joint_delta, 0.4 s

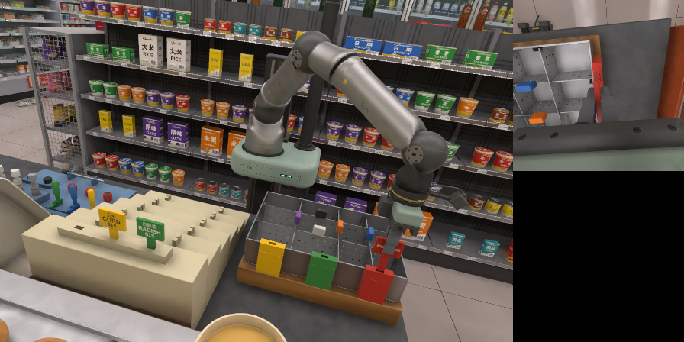R joints -24 49 25 71 -20 64 140, 540 397 143, 0 0 -100, 100 1 0, 6. Torso joints 569. Base. Camera 1139 206 548, -88 -18 -43, -25 96 11

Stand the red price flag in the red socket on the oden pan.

R499503498502499495501494 B500500500
